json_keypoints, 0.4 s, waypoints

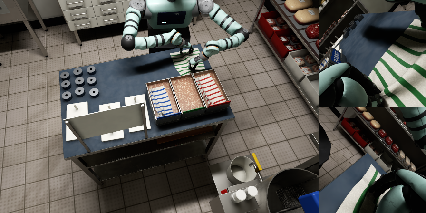R 322 88 866, -1 0 -100, -17 99 0, 46, tips 13 10 104, 18 68 105, 3 68 105. L 476 110 879, 0 0 -100, -17 99 0, 0, tips 13 -36 103, 16 -46 105, 4 -42 104. Base. Camera 1436 -189 2075, -50 4 -87, 8 100 0
{"right": {"points": [323.0, 87.4, 985.5, 327.8, 55.2, 865.4, 316.7, 120.1, 865.7], "thumb": [12.5, 10.0, 104.4], "index": [17.8, 68.3, 105.1], "middle": [3.1, 68.4, 104.9]}, "left": {"points": [476.3, 111.0, 999.4, 474.8, 120.3, 879.3, 478.2, 100.6, 879.4], "thumb": [12.5, -35.5, 102.8], "index": [15.7, -46.4, 105.3], "middle": [3.6, -41.6, 103.5]}, "base": [0.0, 0.0, 0.000]}

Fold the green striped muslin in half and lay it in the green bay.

{"right": {"points": [321.9, 86.6, 983.3, 327.7, 54.5, 863.2, 316.5, 119.7, 863.4], "thumb": [12.6, 9.7, 104.4], "index": [17.8, 68.5, 105.1], "middle": [3.1, 68.4, 104.8]}, "left": {"points": [476.6, 110.8, 999.0, 475.2, 120.5, 879.0, 478.6, 100.7, 879.0], "thumb": [14.5, -49.5, 96.8], "index": [17.2, -33.6, 100.0], "middle": [3.9, -39.6, 102.3]}, "base": [0.0, 0.3, 0.000]}
